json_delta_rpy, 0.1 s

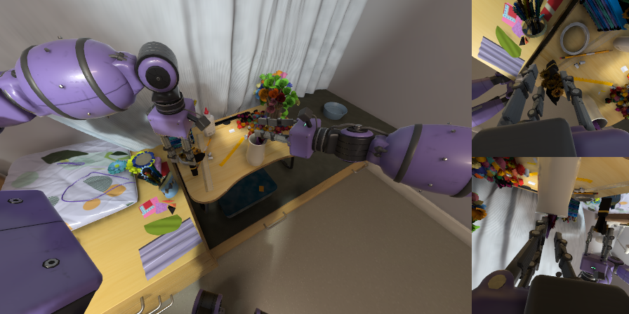R 616 45 888, 32 89 -32, -93 36 6, 20. L 479 259 869, 2 5 -100, 99 12 3, 43. Camera 204 21 1245, 61 17 -77, 27 -96 0

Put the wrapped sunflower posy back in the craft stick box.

{"right": {"position": {"x": -4.4, "y": -11.2, "z": 9.8}}, "left": {"position": {"x": -0.1, "y": 0.0, "z": 11.4}, "grip": 0.29}}
